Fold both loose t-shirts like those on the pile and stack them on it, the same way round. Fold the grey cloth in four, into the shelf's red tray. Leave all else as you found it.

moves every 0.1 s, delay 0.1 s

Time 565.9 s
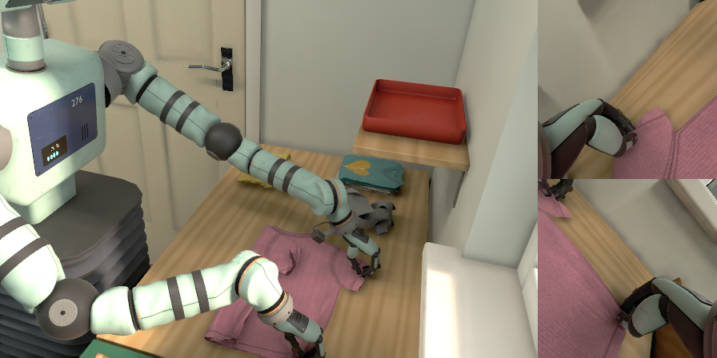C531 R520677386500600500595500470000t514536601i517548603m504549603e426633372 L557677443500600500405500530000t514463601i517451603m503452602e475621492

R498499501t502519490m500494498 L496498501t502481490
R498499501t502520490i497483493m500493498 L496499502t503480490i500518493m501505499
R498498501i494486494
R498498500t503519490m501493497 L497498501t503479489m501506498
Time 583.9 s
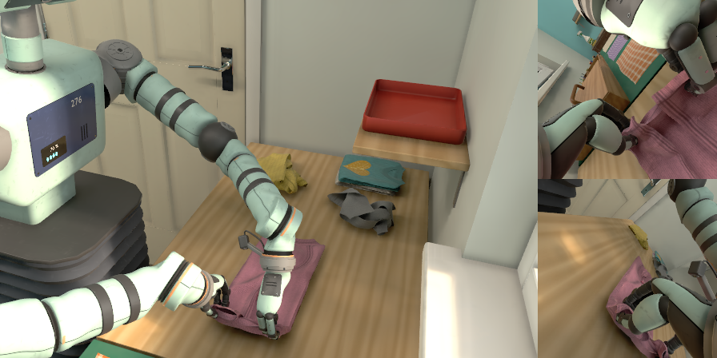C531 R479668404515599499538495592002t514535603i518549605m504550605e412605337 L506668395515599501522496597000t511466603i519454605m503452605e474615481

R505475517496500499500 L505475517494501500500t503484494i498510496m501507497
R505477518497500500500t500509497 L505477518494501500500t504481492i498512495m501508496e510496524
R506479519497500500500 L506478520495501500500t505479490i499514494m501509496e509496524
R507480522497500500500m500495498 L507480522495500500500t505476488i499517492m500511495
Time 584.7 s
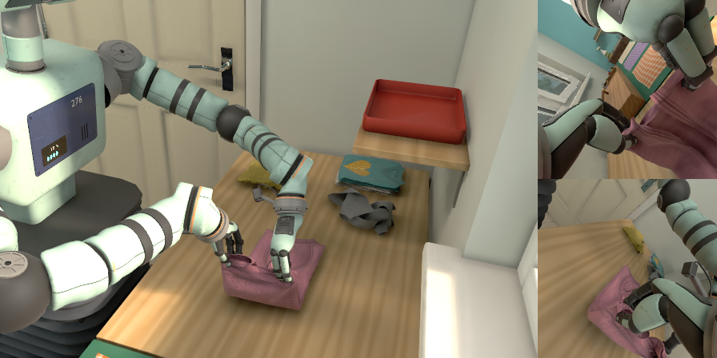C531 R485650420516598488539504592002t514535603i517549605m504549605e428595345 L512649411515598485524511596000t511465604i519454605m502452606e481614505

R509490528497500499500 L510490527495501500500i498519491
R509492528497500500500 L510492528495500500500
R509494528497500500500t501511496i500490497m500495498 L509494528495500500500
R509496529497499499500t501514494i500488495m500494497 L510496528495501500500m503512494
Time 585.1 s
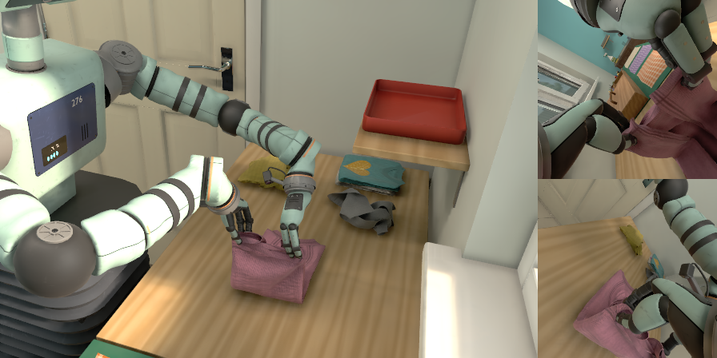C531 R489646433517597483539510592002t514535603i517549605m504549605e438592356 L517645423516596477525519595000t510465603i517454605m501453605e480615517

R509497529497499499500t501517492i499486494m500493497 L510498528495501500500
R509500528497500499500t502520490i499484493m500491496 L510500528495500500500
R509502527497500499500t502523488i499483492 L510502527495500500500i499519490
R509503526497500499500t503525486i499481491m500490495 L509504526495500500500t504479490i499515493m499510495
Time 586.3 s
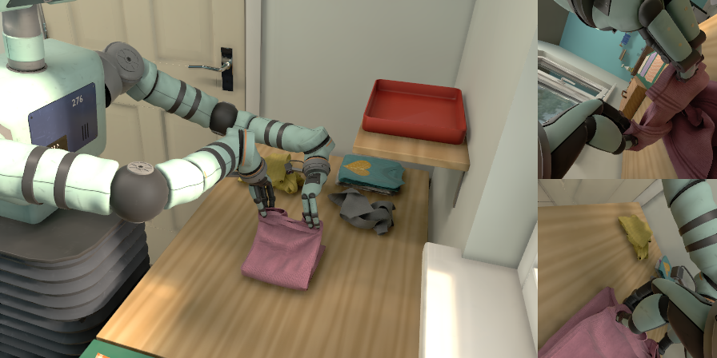C531 R502655466519593468538523590001t514535603i517548605m504548605e451595396 L529654457515588454526541587000t511466604i518454605m503453606e471625535

R503518512497500499500i500480490m500489495 L503518512496499500500
R502519509497500499500e497505524 L503518510496500500500
R501520507497499499500e497502523 L502519507495500500500
R501519504497499499500e496507520 L500520505495500500500
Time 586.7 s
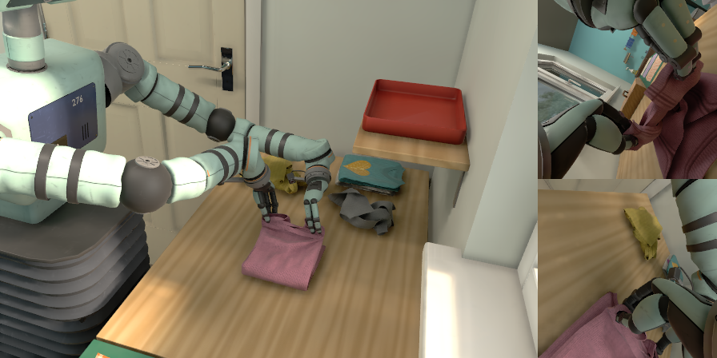C531 R504663472519591463537528589001t514535603i518548605m504548606e450598407 L532663462514584448526548584000t511466604i518454605m503453606e468629533

R500518502497500499500 L500519503496500500500
R499511501 L500510500
L499501500
Rt501521490i498485493m499492495
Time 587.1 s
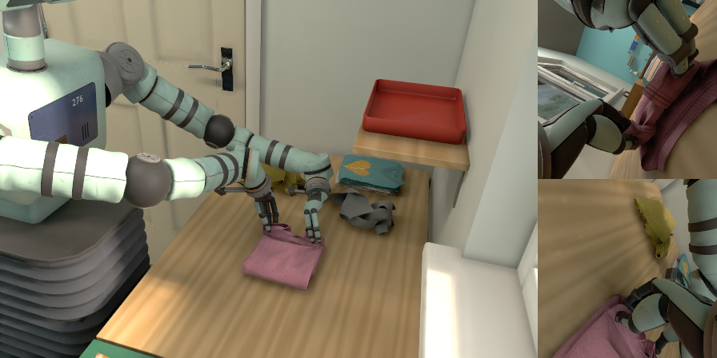C531 R505671474520589460537531588001t514535603i519548605m505548606e448601414 L532671464514581443526553581000t511466604i518454605m503453606e468632529

Rt500513495i498490496m499494497
Rt500512496m499495498
hold
R498498498 L499498498
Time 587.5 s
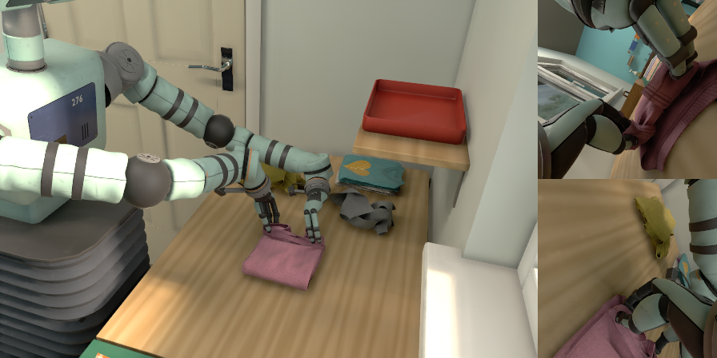C531 R505671474521589460537531588001t513534604i517548605m503548606e448601414 L532671464514581443526552581000t511466604i518454605m503453606e468632529

R498498497 L498498497
hold
hold
hold
R499499501501500500500t501511496i500491497 L499498501502500500500t503488495i499507496
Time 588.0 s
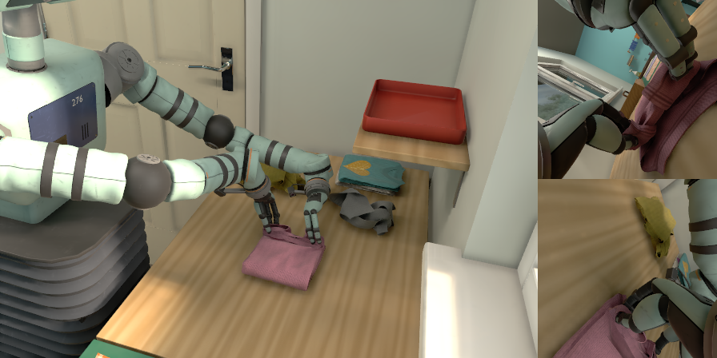C531 R505671473521589460537531588001t513534604i517548605m503548606e448601413 L532671463514581443526552581000t511466604i518454605m503453606e468632529

R499499502502500499500t500505498i501495498m501498498 L500499502504500500500t503494498i499503498m501503498
R499499502503500499500t499497500i501500499m501501499 L500499501505501500500t502503500i499497500m501498499
R499499501503500499500t499495501i501501500m501502500 L499498501506501499500t502504500
R499499501503500498500t499492500i500505500m500505500 L499498502506500499500t501508500i500494500m500494499
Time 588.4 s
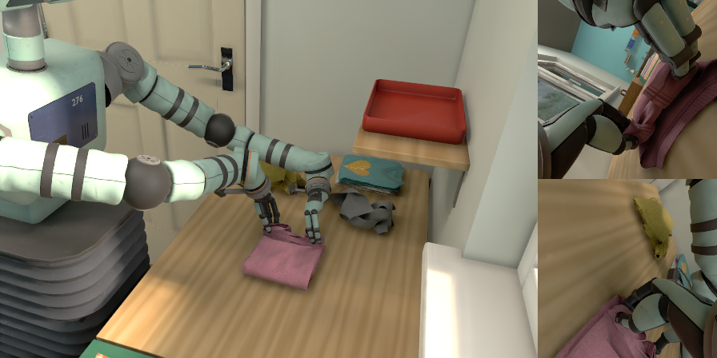C531 R505672474521590462537528588002t513533604i518548605m503548605e448602413 L532671464514584447527548583002t512467604i518453605m503452606e468631529

R499499502503500498500i500504500m500503500 L500499503505500499500t501505500i500496500m500497500
R500500503504500498500t500494500i500504500m500504500 L500498503506501499500t500506500i500494500m500496500
R500500504506501498500t500498500m500502500 L501498504508501499500m500497500
R500500505507502497500t500498500i500502500m500502500 L501499505509500498500
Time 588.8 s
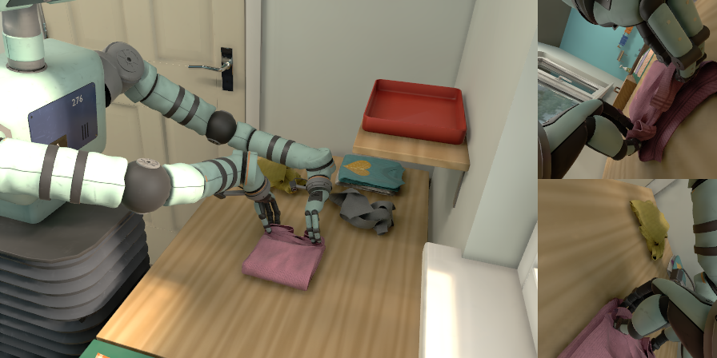C531 R506672476524591467538523590014t512526604i518552605m504552605e448603412 L533672466514588455528540587014t513474604i518448605m504448605e469629531

R500499505506502497500t500498500i500502500m500502500 L501499506509500498500t500502500m500498500
R500499505506501497500i500502500m500502500 L501498506508501498500i500499500
R500500505506501497500t500498500i500502500m500503500 L501498505508501498500t500502500i500498500m500498500
R500500505506502497500i500502500m500502500 L501499505508500499500
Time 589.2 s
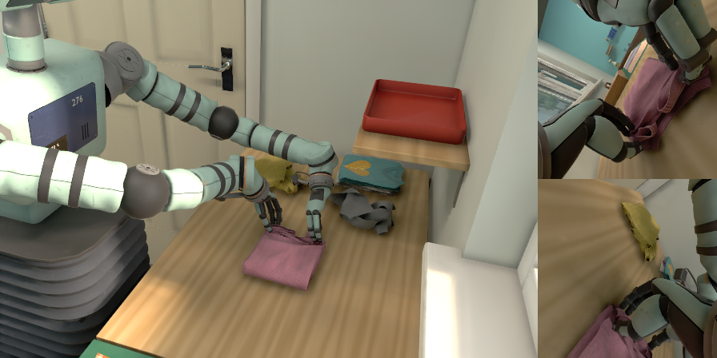C531 R506673479527593475541512590019t512524604i518555605m504555605e448605410 L534672469516593467529528591019t513477604i518445605m504445605e471626532

R500499505507502497500t500498500 L501499506508500499500
R501497506508502496500 L501496508508500499500
R502495508509502495500i500501500m500501500 L502494509507500500500t500501500i500499500m500499500
R501494509510502494500 L502494510506501500500
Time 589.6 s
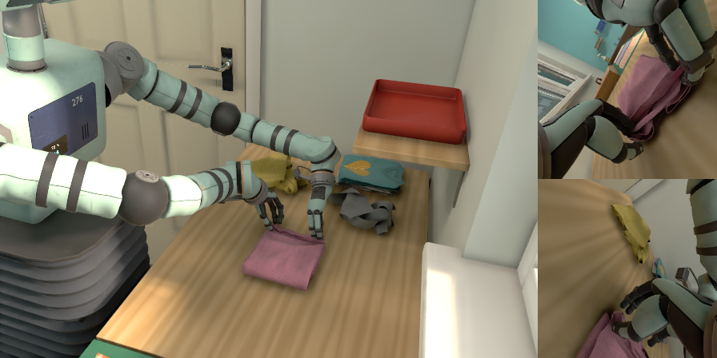C531 R507673482530594484544501590022t512522604i518557605m504557605e447607409 L535672472518596478530516594022t513478604i518443605m504443605e472623534

R500492508510503495500t501498500i500502500m500502500 L502493511506500500500t500502500i500498500m500498500
R493485501508506499500 L499486507506500501500i500499500e506487505
R486478494506509502500t500498500i500502500m500502500e501500480 L496477503505500502500t500502500i500498500m500498500
R484474490505510503500 L495474502504500502500
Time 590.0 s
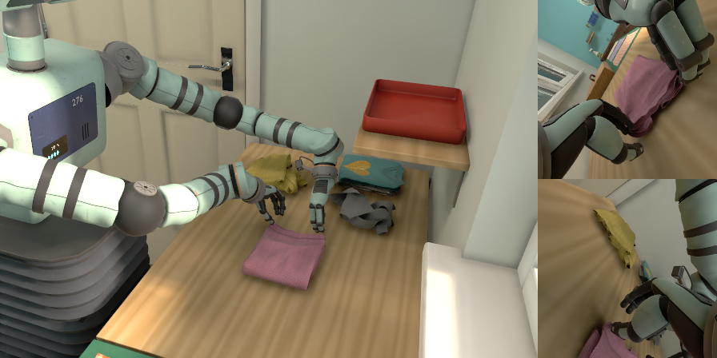C531 R507669485535594496549486586025t513520604i518558605m504558605e446611405 L536669477517598487530507595025t513479604i518442605m504442605e474619536

R484474490504510503500t500498500i500502500m500502500 L495474502504501501500t500502500i500498500m500498500
R483475491504510504500 L495474502505501502500
R484476492504509504500 L495475502504500502500
R491485494503506502500 L496484501
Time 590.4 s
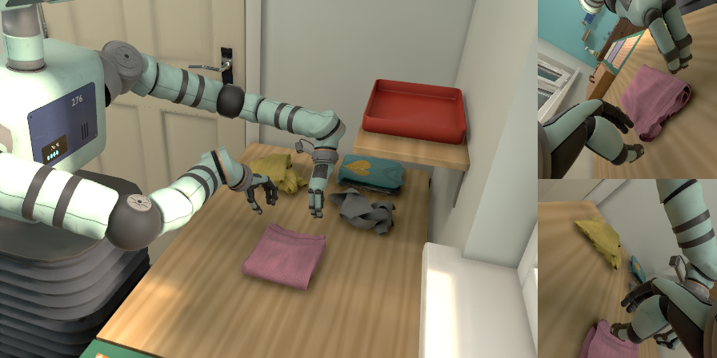C531 R500658481529596497563483576029t513519604i518560605m503560605e446610396 L535658478514599494531502595028t512481604i518440605m504440605e476612539

L498494500501500500500
hold
hold
R488494485500504502500 L492499489501500501500t500501500i500499500m500499500
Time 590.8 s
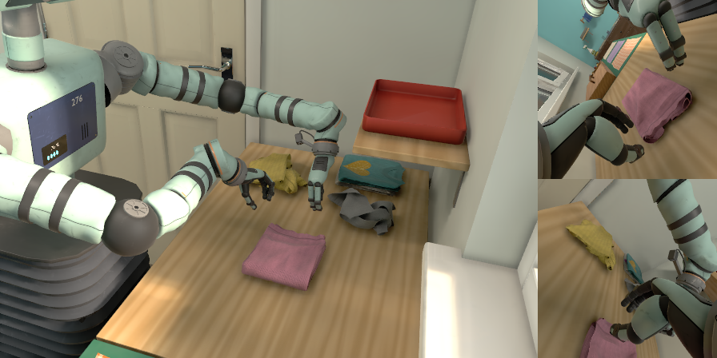C531 R498655480527596499567482572030t513518604i518561605m503561605e446610393 L534654479514599496530500595029t512481604i518439605m504439605e476610540

R478490470501509503500 L485498479503501501500t500502500
R475490464502511503500e493503468 L483497475503501500500
R476490464501511504500 L483498475503501501500i500499500m500499500
R476490465501511505500 L484499476503501501500
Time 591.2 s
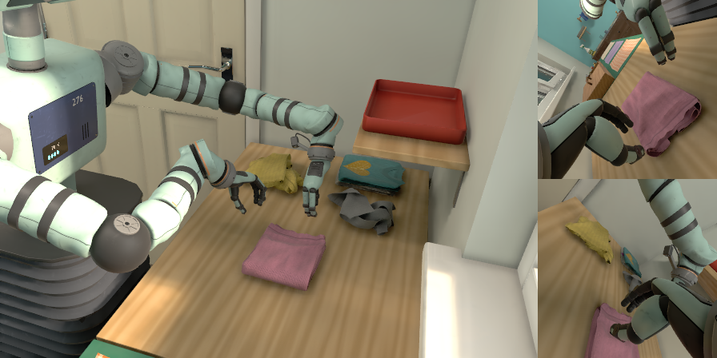C531 R491652469524597497575483564030t513518604i518561605m503561605e444612383 L530654471513599499531497595031t512483604i518439605m504439605e477611538

R476489465501511504500 L485499477503501501500t500501500i500499500m500498500
R476490465501511504500 L484498476503501501500i500499500
R476490465501511504500 L484498476503501500500t500502500i500499500
R476490465501511504500 L484498476503501500500i500499500
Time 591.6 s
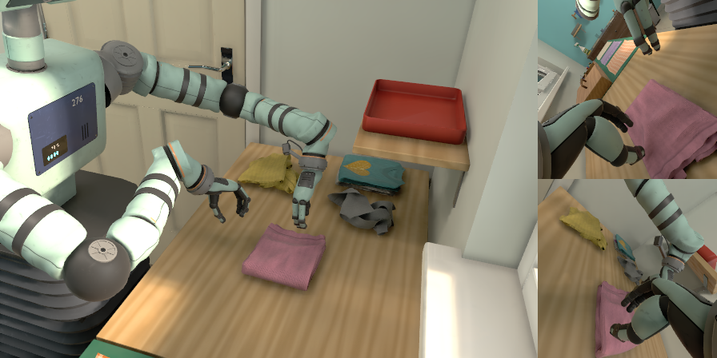C531 R481648454517598496585487550030t513518604i518561605m503561605e439613370 L523655461511599504533493594033t512483604i518438605m504437605e479611533

R476491464500511504500e487493473 L484499476503500501500
R479493464501510504500 L485503478503500500500
R483494464502509504500 L487509480504500499500
R485496463501509504500 L487511481505500499500
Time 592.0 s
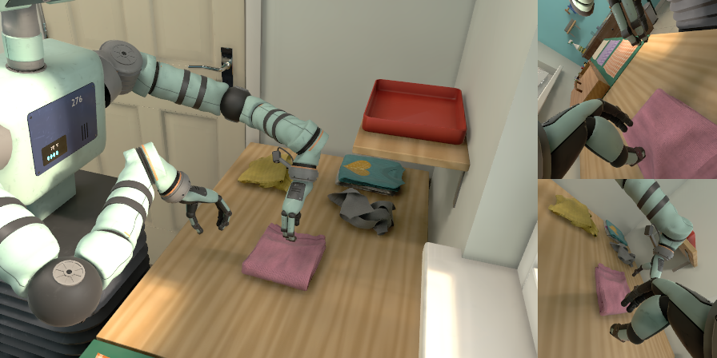C531 R471645438511599496593491536030t513518604i518561605m503561605e432611358 L517655451511599509533488594036t512485604i518437605m504437605e481611527

R484496463501509504500 L487510482505500499500
R484496463502508504500 L487511482505500499500
R484496463502508504500 L487511482505500498500
R484496464501508504500 L487510481504500498500
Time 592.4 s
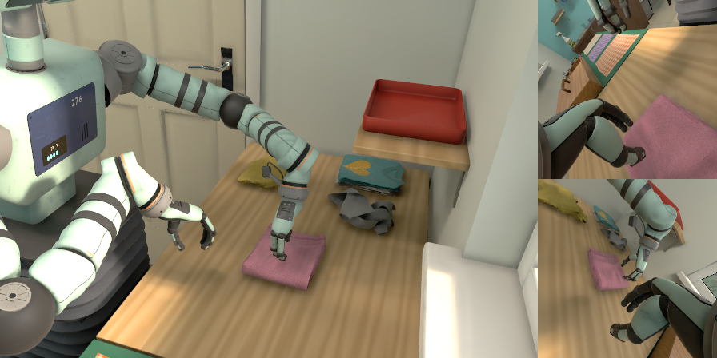C531 R465643421505600498597495523030t513518604i518561605m503561605e422608344 L512661442512598517533480592036t512485604i518437605m504437605e481613519

R486496466501508504500 L487511483504500499500
R489498473501507502500 L492511490
R492499481500506501500 L497510496
R494498486500506501500 L498510499
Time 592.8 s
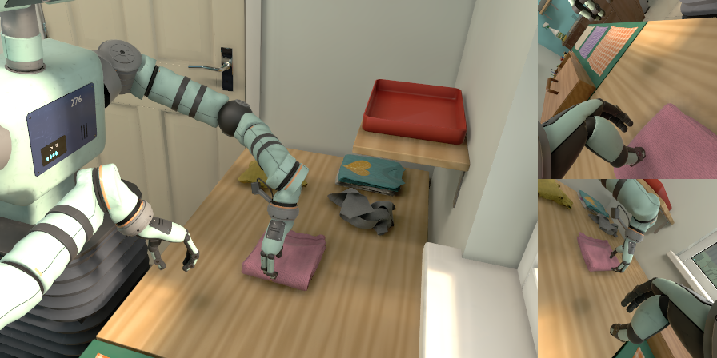C531 R459642406501600500599499512030t513518604i518561605m503561605e409602334 L507667435513596523533474591036t512485604i518437605m504437605e481614512

R495498487499506500500 L499509501
R497499492e492502497 L499504501
hold
hold
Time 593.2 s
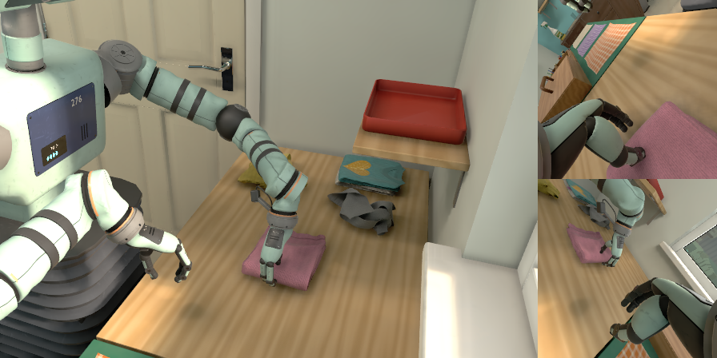C531 R457642401500600500600500504030t513518604i518561605m503561605e404601331 L507671435513597523533474591036t512485604i518437605m504437605e480616511

hold
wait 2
R499498502 L500499502
R499498503
R500499502
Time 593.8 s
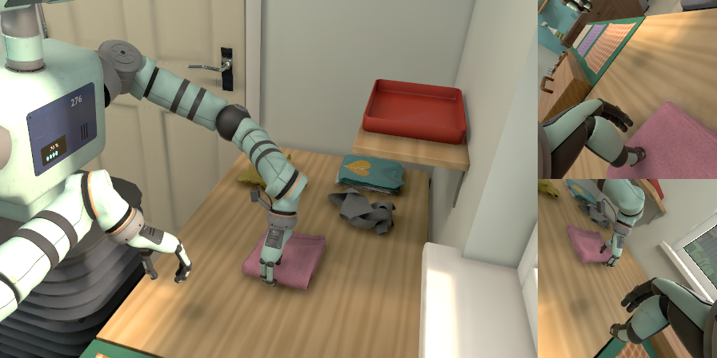C531 R457642401500600500600500504030t513518604i518561605m503561605e404601331 L507671435513597522533474591036t512485604i518437605m504437605e480616511

hold
hold
L499501501
L499505501
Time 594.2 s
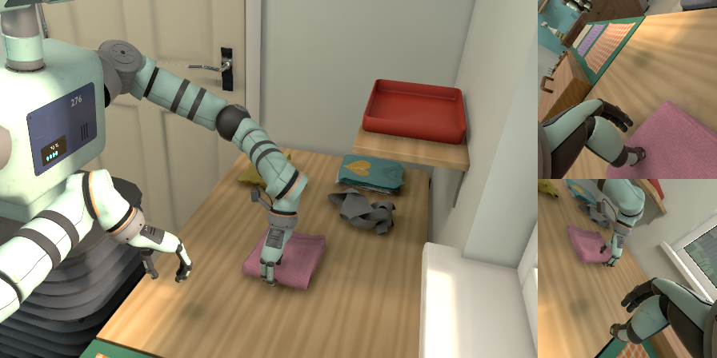C531 R457642401500600500600500504030t513518604i518561605m503561605e404602331 L507671435513597522533474591036t512485604i518437605m504437605e480616511

L499506501
L499506501
L498506501
L498506501t501498500i500502500m500502500
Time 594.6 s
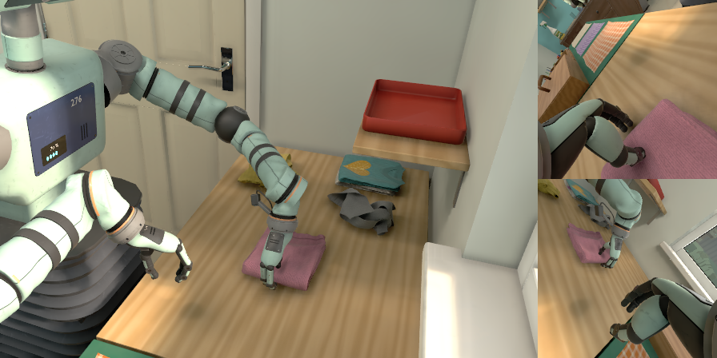C531 R457642401500600500600500504030t513518604i518561605m503561605e404602331 L507674435513597522533474591036t512485604i518437605m504437605e479618511

L500503501t501495500i500503500m500501500
L500500502t501498500m500502500
L500499503t501497500i500502500
L500499503t501489498i500508498m500504499
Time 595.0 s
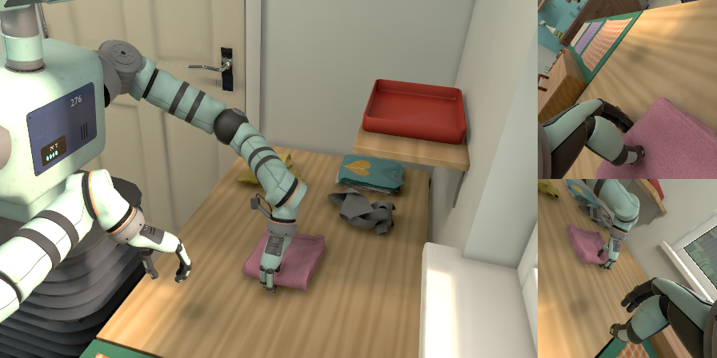C531 R457642401500600500600500504030t513518604i518561605m503561605e404602331 L507676435513597522533474591031t513482604i518439605m504438605e478619510

L500499503t502478494i499515496m500508498
L500499503t503471490i499519494m500510497
L500499503i499515495m500509498
Lt502485493i500511496m500508498
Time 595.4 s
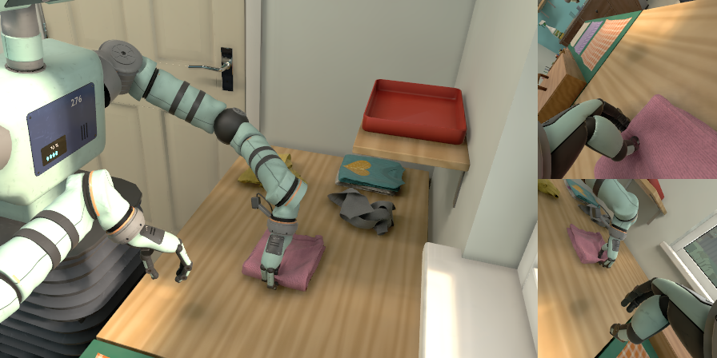C531 R457642401500600500600500504030t513518604i518561605m503561605e404602331 L507676437513597522533474591005t514466600i517452602m504445603e478619511

L499499502t502484493i500512496m500506499
L500500503i500514495m500505499
L500500503t502483492i499515495m500505499
L500499503t502482491i499516494m500506499
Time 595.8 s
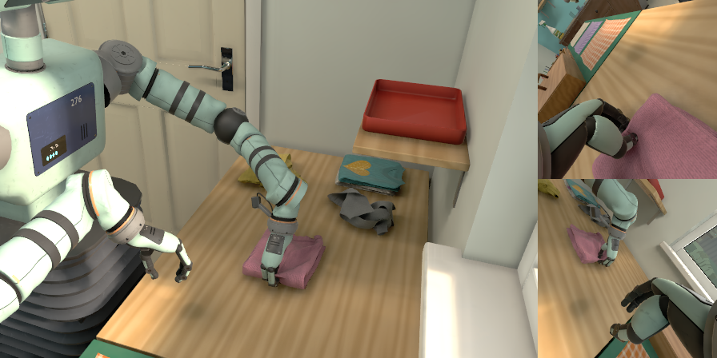C531 R457642401500600500600500504030t513518604i518561605m503561605e404602331 L507676437513597522533474591001t514464601i517451603m503451602e478619512

Lt502481490i500517493
L499499502t502480490m501506498
L500500503i499518493m501506498
L500500503t501480490i493515493m501507497
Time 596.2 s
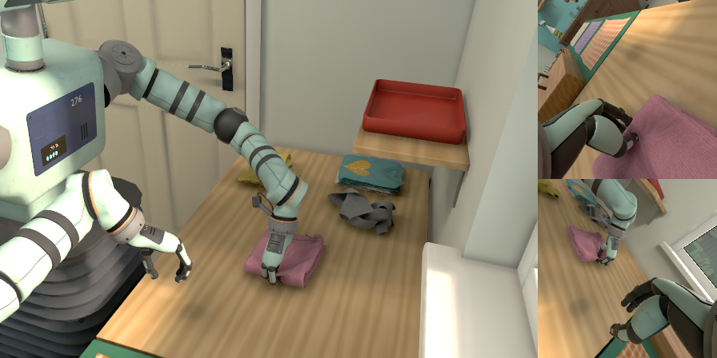C531 R457642401500600500600500504030t513518604i518561605m503561605e404602331 L508676438513597522533474591000t515464601i524453604m503452603e478619512

hold
Li498517492m500508497
Lt507480490
Lm500509496
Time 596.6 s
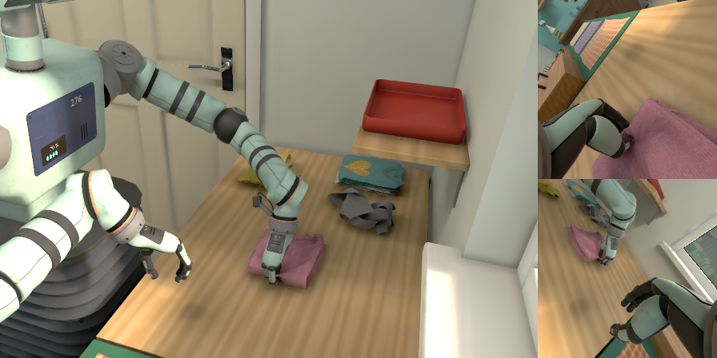C531 R457642401500600500600500504030t513518604i518561605m503561605e404602331 L508677439513597522533474591000t509463601i516453604m504451604e478619513

hold
Lm500510496
Lt506480490i497516492
hold
Lt507479489
L500496502501500499500i497517492m501510495
